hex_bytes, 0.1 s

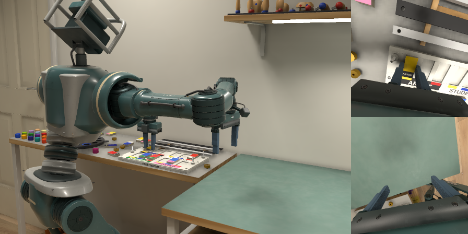R 176 351 1258, 1 100 0, -63 0 -77, 110. L -119 482 1714, 0 100 0, 86 0 -51, 29. Base. Camera 514, 0 19 98, 100 -1 0

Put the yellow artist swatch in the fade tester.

8008008008008008000008007FF8007E67FF801A4E800800800
